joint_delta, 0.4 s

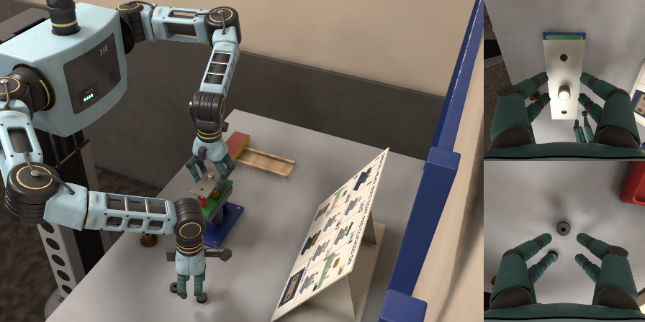R joints 81 44 -102 81 -94 70 -75, 528 -253 56, 0 0 -100, 40 -92 0, 35, tips 19 -26 131, 19 26 131, -19 25 131, -19 -25 131. L joints 96 15 -103 91 -85 79 75, 448 -4 166, 0 0 -100, 100 0 0, 42, tips 19 29 130, 19 -29 131, -19 -29 131, -19 29 131. Torso joints 781. Base. Camera 936 -879 1035, -32 71 -63, 90 43 1

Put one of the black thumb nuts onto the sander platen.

R500500500500500500500501t500500500i500500500m500499500r500500500 L492499494501490488498485t500483495i500528490m500528490r500473490 B500500500
